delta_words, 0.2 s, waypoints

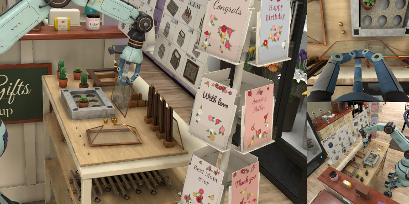R -71 614 1695, -21 97 -8, 16 12 98, 0, tips 0 -6 145, 5 3 145, -8 5 146. Base. Camera 1617, 3 38 93, 100 -7 0

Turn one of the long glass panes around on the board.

R right 1 down 17 near 5 cw 1 open 26t500522485i473485476m528483476 B500500500
